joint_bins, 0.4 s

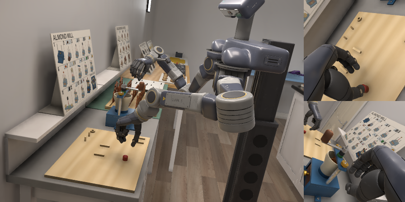R joints 58 48 -28 84 98 -102 -58, 471 -282 217, 22 48 -85, 31 79 53, 20, tips 15 30 124, 21 64 125, 4 64 125, -12 65 122, -28 67 109. L joints 81 86 -106 121 65 -42 21, 413 236 79, 1 0 -100, -89 45 0, 32, tips 15 -23 124, 23 -70 126, 7 -71 125, -10 -40 66, -22 -39 60. Torso joints 588. Base. Camera 272 1210 549, 7 -95 -29, -99 -11 13

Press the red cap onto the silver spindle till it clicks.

128 128 128 128 128 128 128 52 128 128 128 128 128 128 128 128 128 128 128 128 128 128 128 137 129 120 122 133 138 115 85 128 128 128 128 128 128 128 128 128 128 128 128 128 128 128 129 128 128 128
